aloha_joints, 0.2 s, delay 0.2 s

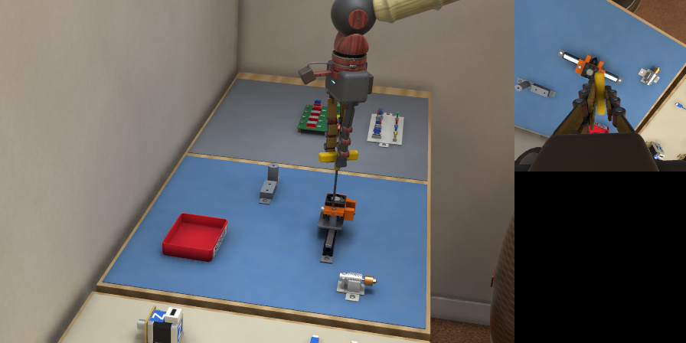R joints -30 -15 63 61 0 70 168, 502 275 191, 1 0 -100, -67 75 0, 14. Torso joints 134. Camera 54 1682 844, 36 -83 -43, -91 -42 4
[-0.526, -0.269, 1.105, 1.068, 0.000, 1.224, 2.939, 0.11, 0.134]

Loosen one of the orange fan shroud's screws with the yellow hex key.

[-0.524, -0.276, 1.115, 1.081, 0.000, 1.208, 2.937, 0.00, 0.134]
